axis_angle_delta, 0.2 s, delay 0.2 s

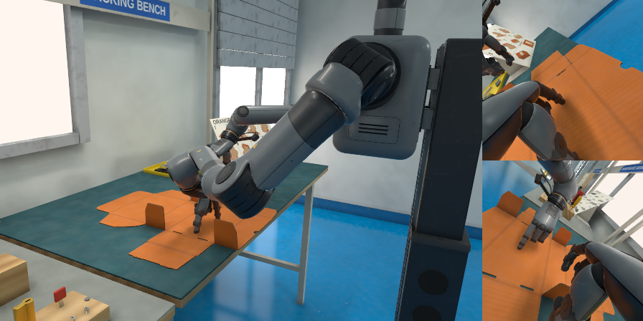R 570 -178 923, 5 15 -99, 29 95 15, 26, tips 17 17 108, 27 76 109, 6 44 75, -13 40 67. L 500 11 836, 0 -1 -100, 1 100 -1, 64, tips 17 9 122, 28 -99 125, 6 -44 75, -13 -40 67. Base. Camera -16 931 1299, 39 -89 -24, -91 -41 4

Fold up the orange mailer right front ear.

right position: -9.7 -1.9 -2.4; rotation: -0.35 0.10 0.93 8.8; gripper: 2.6; thumb: 0.0 0.0 0.0; index: 0.0 0.0 0.0; middle: 0.0 0.0 0.1; ring: 0.0 0.0 0.0
left position: -0.1 0.3 -0.9; rotation: 0.96 0.25 0.11 0.6; gripper: 4.9; thumb: 0.1 -0.4 0.1; index: -0.1 1.2 0.2; middle: 0.0 0.0 -0.1; ring: 0.0 0.0 -0.1
base: 0.0 0.0 0.0
